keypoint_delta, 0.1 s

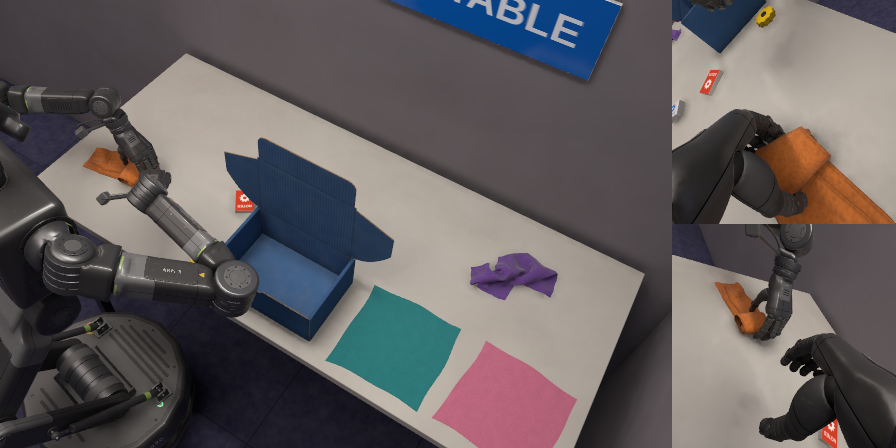R -414 1359 1062, -2 99 14, -17 -14 97, 70, tips 15 4 125, 21 89 126, 4 89 125, -13 90 122, -28 91 109. L -519 1475 1259, -11 99 9, -78 -14 61, 67, tips 15 -6 124, 21 -89 126, 4 -88 125, -12 -87 122, -28 -88 109. Base. Camera 2297, 3 81 59, 100 -4 0

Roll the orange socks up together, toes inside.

R500500500500501496499499505t500500500i500501500m500500500r500500500l500501500 L498499502506502493495498504t500495500i500502500m500505500r500504500l500504500 B500500500
